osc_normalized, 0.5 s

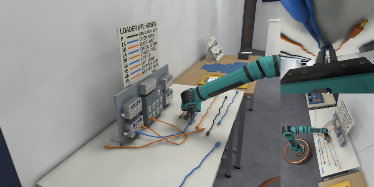R 702 40 20, 30 -65 -70, 91 42 -1, 13. Camera 63 1135 650, 66 -66 -36, -73 -68 -8

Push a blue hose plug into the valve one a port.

[0.014, 0.299, 0.270, 0.005, -0.002, 0.465, 0.99]
